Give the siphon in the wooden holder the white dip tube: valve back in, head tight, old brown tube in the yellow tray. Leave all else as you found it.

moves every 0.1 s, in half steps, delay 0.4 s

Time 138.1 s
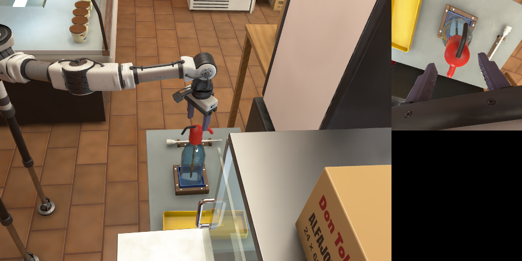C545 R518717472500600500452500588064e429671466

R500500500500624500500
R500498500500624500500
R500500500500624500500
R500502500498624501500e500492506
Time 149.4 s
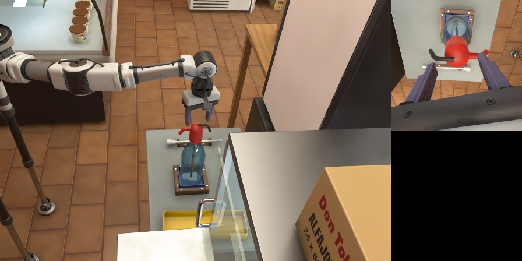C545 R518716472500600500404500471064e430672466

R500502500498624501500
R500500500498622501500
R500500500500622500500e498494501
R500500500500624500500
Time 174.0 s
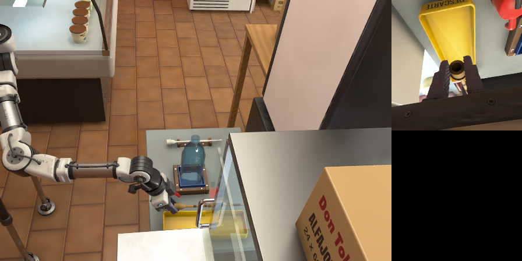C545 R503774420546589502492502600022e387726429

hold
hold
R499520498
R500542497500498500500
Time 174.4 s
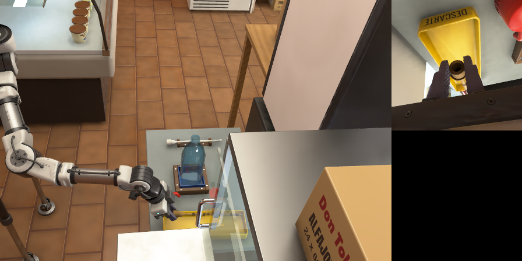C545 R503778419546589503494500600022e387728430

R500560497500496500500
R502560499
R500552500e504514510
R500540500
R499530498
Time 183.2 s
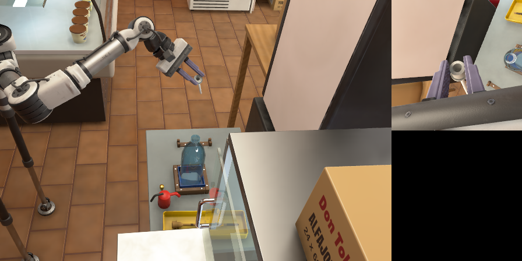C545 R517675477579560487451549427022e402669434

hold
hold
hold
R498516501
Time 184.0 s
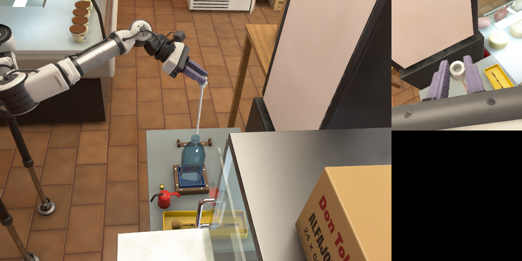C545 R520671471585550484481500402022e397663433

R498564501
R500588500e498536489
R501606502e501546489
R501616502
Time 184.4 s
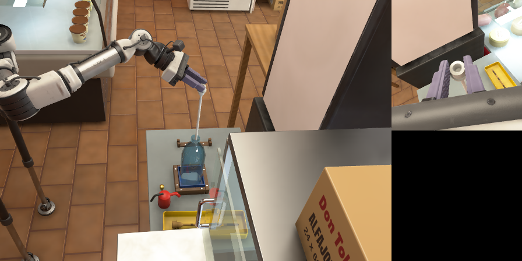C545 R520680472585550484481500402022e397668431

R500616503
R498612501
R498604501
R498586501
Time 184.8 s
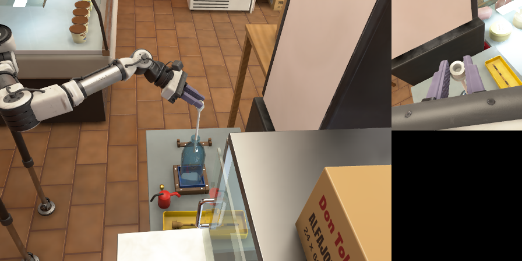C545 R520700471585550484481500402022e398678429

R500568503
R500552500
R500544500
R500534500498500501500
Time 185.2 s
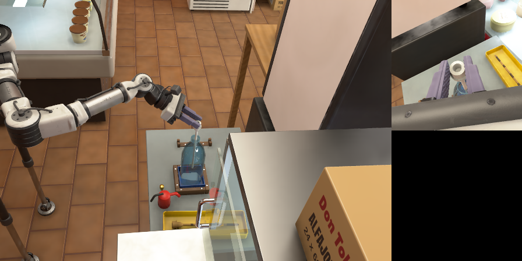C545 R520721471585550484481500402022e398691428

R500526500
R500514500
hold
hold
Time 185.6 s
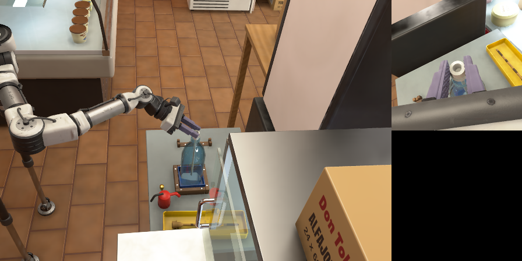C545 R520731472585550484481500402022e398697428

R502502499500500500500
hold
hold
R500502500
R500500500500500500500
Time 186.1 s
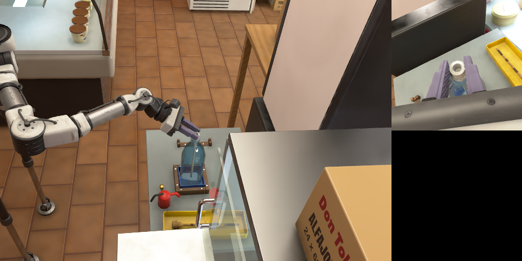C545 R520731472585549483481500402022e398697428

hold
hold
hold
R500500500500500500522
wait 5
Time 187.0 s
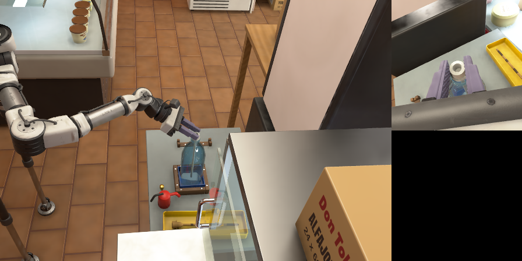C545 R520731472586549483481500402023e398698428

R496498501
R474490504501500502500
R450478506503500503500
R430468502501502504500
R417468493501502507500
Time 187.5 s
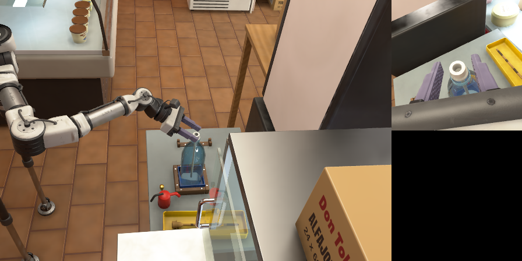C545 R520732472586549483481500402044e398698428

R406484468503502513500
R403510446506504522496
R416556446508506530500
R436598460509506535500
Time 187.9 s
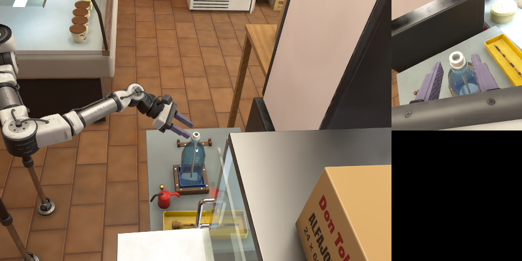C545 R512728473585550484481500402044e393695425

R461626476509506535500
R478634490508508530500
R487636498506508529500
R492636499506508529500
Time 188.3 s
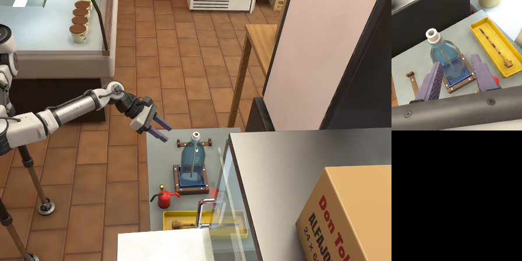C545 R491733463575564483477501403040e376691418

R494632500505506524500
R496620501503504519497
R497594503501502510500
R498562501
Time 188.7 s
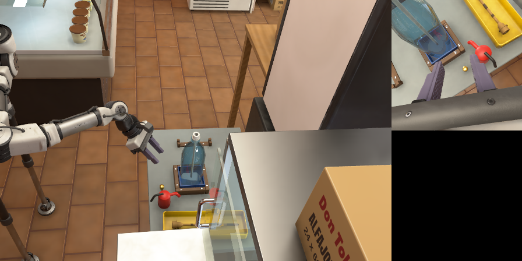C545 R487760461558580484472501404040e381700420

R498530501
hold
R500500500
hold
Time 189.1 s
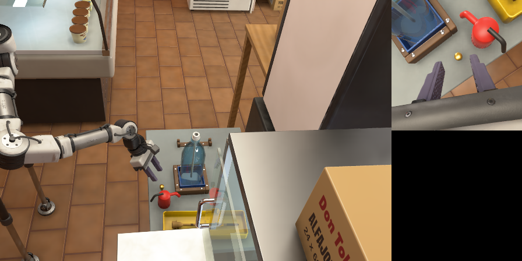C545 R486782461548586484470500405037e386709423

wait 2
R509516495500500500496
R518530493
R520536493
R517530496
R513528497
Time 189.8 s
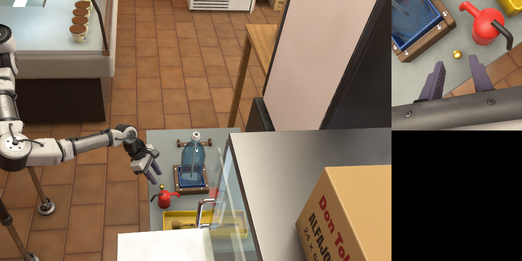C545 R486785461549586484470500405037e386710423

R512524495500500500496
R507514496
R503506500500500500496
hold
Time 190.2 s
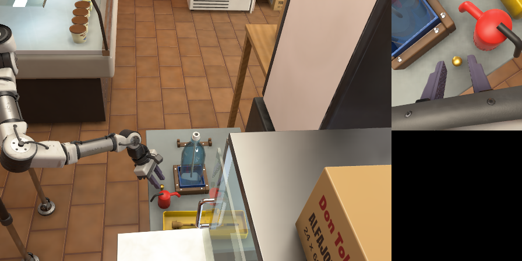C545 R490791460549586484469500405033e388713425

R500500500500500500496
hold
R500498500500500500496
hold
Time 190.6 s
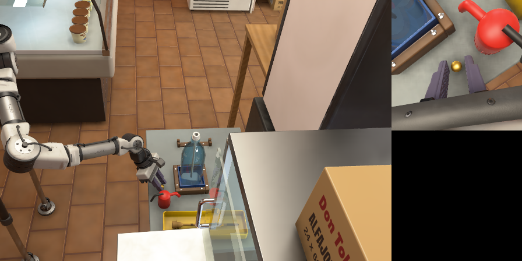C545 R491794459549586484469500405025e389715426

R500500500500500500496
hold
hold
hold
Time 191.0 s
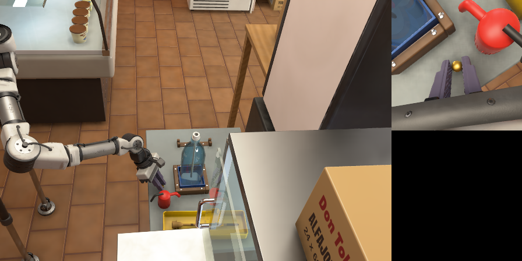C545 R491794459549586484470500405017e389715426

R500500500500500500496
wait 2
R500474500
R502444499
R502418499
R502406499
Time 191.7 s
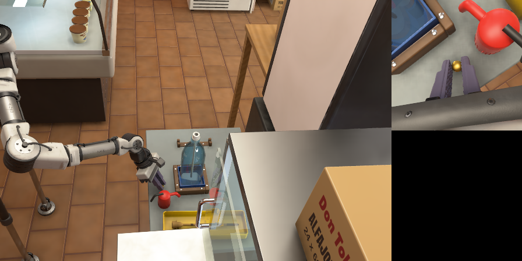C545 R491794459549586485470500405015e389715426

R500392500500498500500
R500382500500496500500
R502374499500494500500
R502370499500494500500
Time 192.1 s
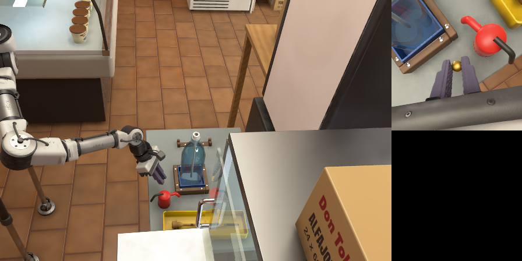C545 R491782460549586484470500405015e389710424

R505368503500494500500e497420500
R514370507500494500500
R530378519500494500500
R549390529500494500500
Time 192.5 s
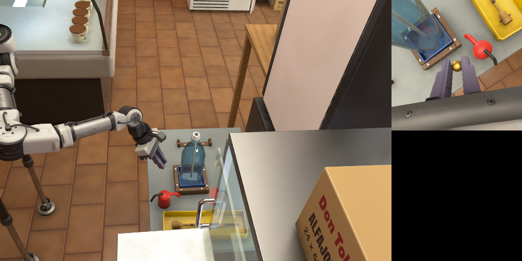C545 R491757460549586486473500404015e387696422

R569416543500494500500
R581442551500494500500e579472551
R574472549500494500500e572486549
R555490537e551494538
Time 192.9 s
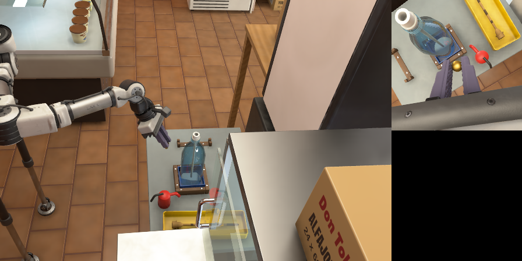C545 R497729463550586488477500403015e390680424

R529500518
hold
R502500499
hold
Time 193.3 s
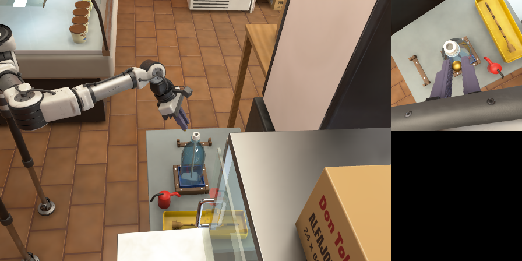C545 R510721472549586490481500402015e402676432

R503502500
R519506497
R534510494
R534518494
R523524496
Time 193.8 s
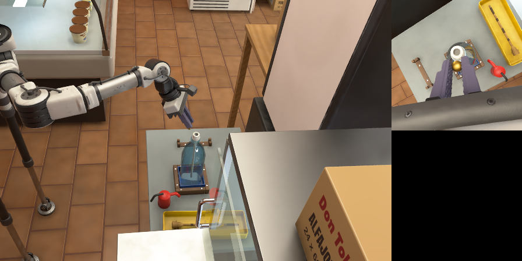C545 R513721473550586490481500402015e406676435

R511524498
R503522500
R500522500
R499520498
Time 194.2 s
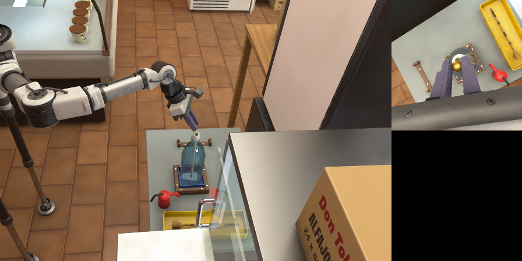C545 R519724472550586490481500402015e410679437

R500512500
hold
hold
R500500500500500500500
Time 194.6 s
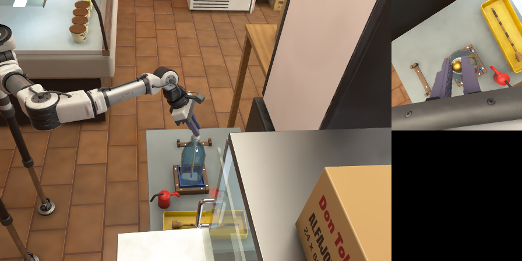C545 R519728472550586490481500402015e410681437

hold
hold
hold
R500500500500500500523
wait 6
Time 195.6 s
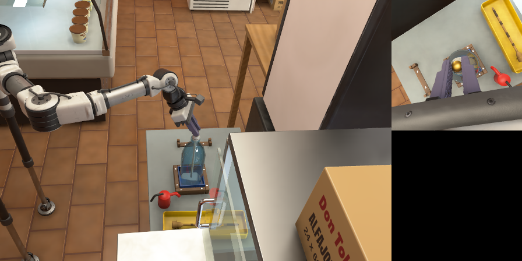C545 R519729472551586490481500402015e410682437

hold
R496492501
R483472502
R466456495501504502500
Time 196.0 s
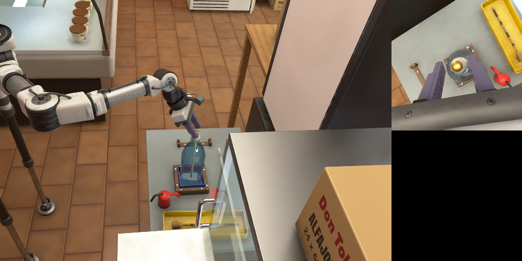C545 R519729472550586490481500402038e410682437

R455452475508514503500
R447464448518528506500
R440484412528546510500e441496459
R438512395534564515540e443506462
R442546399540582518540e458522470
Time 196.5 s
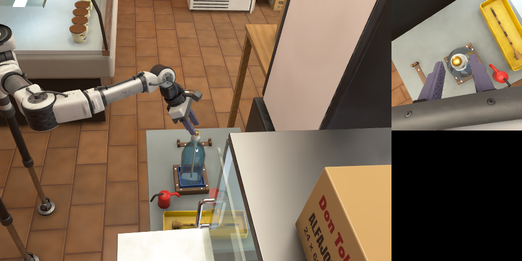C545 R515723472550586490479501402038e406678434

R452580423541594520540e475540480
R464608446540600521540e499548493
R475626468534602524532e518554506
R485634486528602523500e530560514
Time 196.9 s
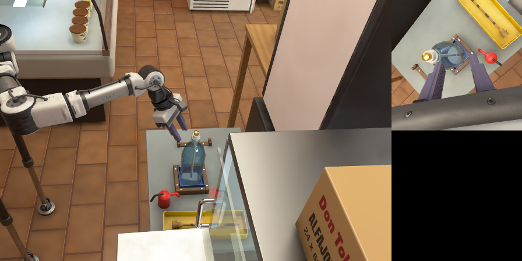C545 R502721454540591492445517418038e395680427

R489636496522602523500e534566521
R490634501517598522500e539566527
R493622501511588522500e540556531
R494596502507568518500
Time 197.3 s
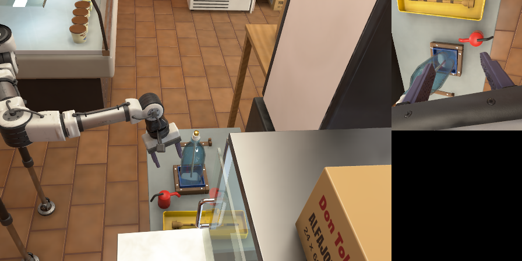C545 R496744444521598496404520480080e397691427

R497560503503546513500
R497528500500522506500
hold
R500500500500500500500
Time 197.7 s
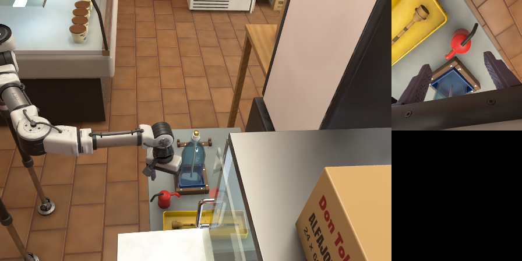C545 R494767444505600499408505540080e403701431

R500498500
hold
R500508500500500500488
R501530502500498500500
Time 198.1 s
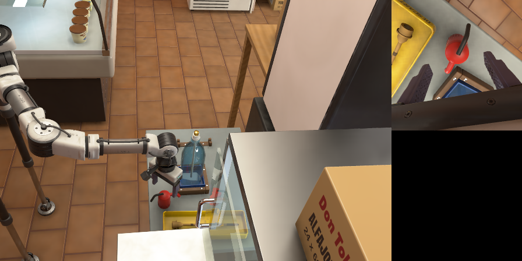C545 R494775444500600500419500558080e405705434

R500552503
R498562501
R498562501500498497500e501528507
R500556500
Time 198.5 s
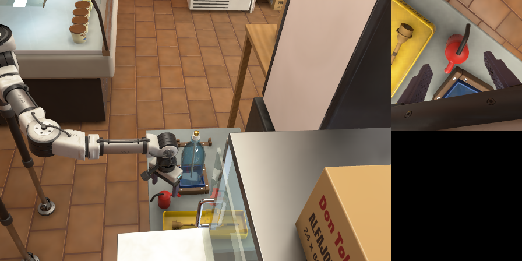C545 R494776444500600500418500558080e406706434

R500544500
R500524500500500500500
R500506500
hold
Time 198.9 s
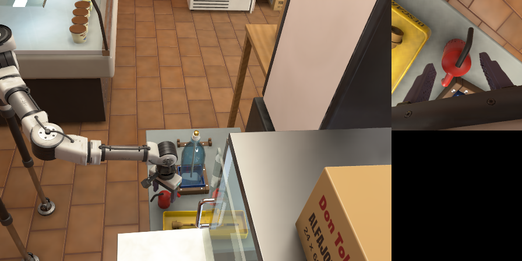C545 R494787444500600500418500557068e406711436

R500498500500500500460
R500500500500500500460
R500500500500500500460
hold
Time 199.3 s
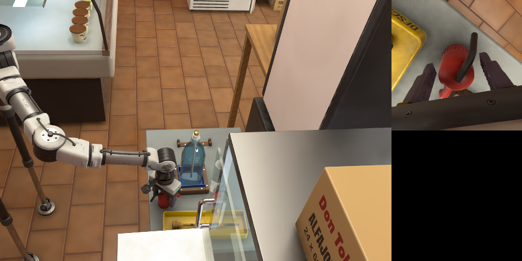C545 R494793444500600500418500557068e406714437

hold
R500500500500500500460
R500500500500500500490
R500500500500500500490
R500500500500500500490
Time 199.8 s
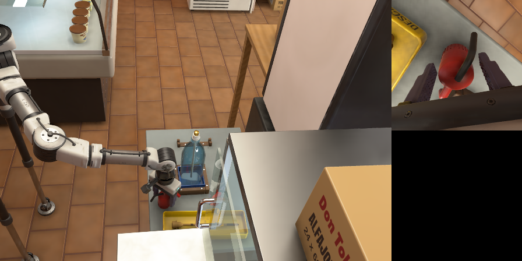C545 R494793444500600500418500557051e406714437

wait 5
R500472500
R500442500
R502414499500494500500e497454484
R500402500500486500500e497446484
R502386499500470500500e498438486
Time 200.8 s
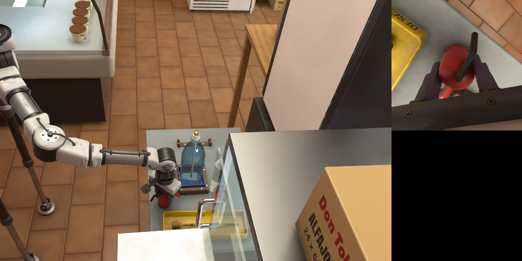C545 R494793444500600500418500557044e406714437

R502378499500452500500e495440488
R500372500500440500500e502436493
R500370500501436502500e502434496
R504370502500436500500e505432503
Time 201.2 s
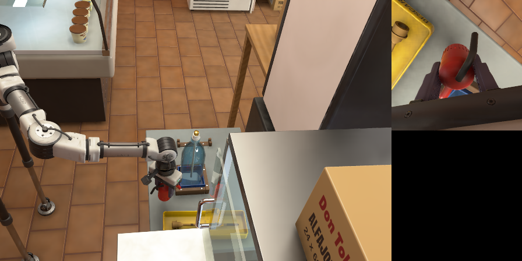C545 R494775444501600500414500551044e405703433

R511374509500434500500e513440512
R522378526500428500500e525444526
R537388542500426500500e542446543
R552410560498426501500e561454564
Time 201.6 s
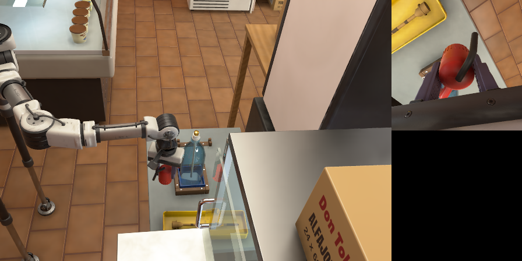C545 R494752444500600500401500517044e405693432

R568432576498430501500e573464585
R576458588500438500500e579478598
R575478586500450500500
R560492570499464498500
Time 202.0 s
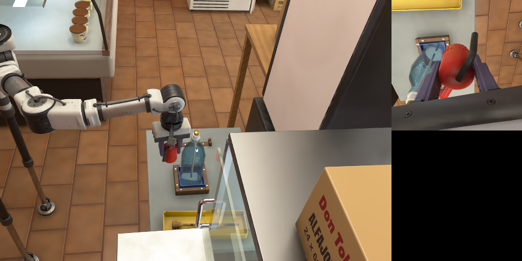C545 R499724451500600500408500461044e413678441

R543500550499476498500
R524502524499488498500
hold
hold
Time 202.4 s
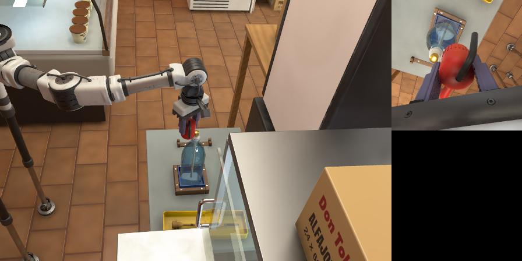C545 R514716468499600500431500428044e428675461

R500498500502500499500
hold
R500504500
R499520498
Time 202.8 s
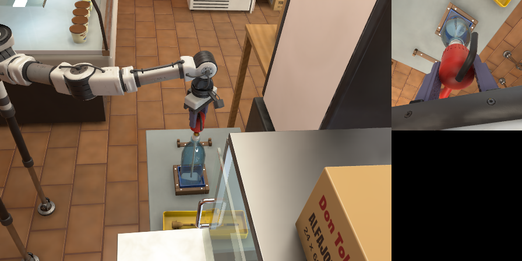C545 R518716472500600499437499423044e430676466

R499536498
R500546500
R500546500500498500500
R500536500
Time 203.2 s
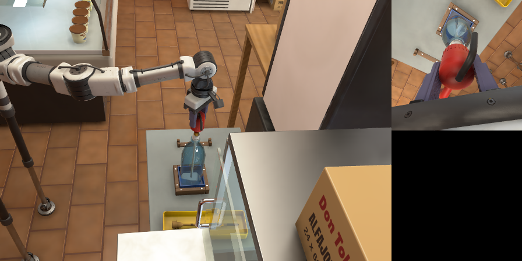C545 R518716472500600500437500422044e430676465

R500528500
R500522500e499504496
R500518500500506500500
R500510500500538500500
